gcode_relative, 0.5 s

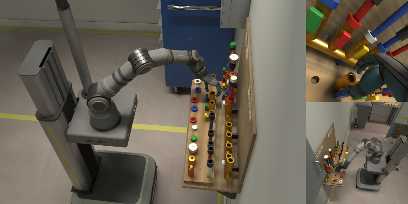R 552 220 93, 6 -3 -100, 89 -45 7, 42, tips 13 12 105, 20 67 105, 5 66 105. Base. Camera 516 -925 1348, -15 64 -76, 99 15 -7

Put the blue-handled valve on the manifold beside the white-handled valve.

G91 G1 X0.3 Y-0.3 Z-12.9 A0.0 B0.0 C0.0 S25.5
M100 (thumb) 0.0 8.5 0.0
M100 (index) -0.4 -9.2 0.0
M100 (middle) 0.0 -8.9 0.0
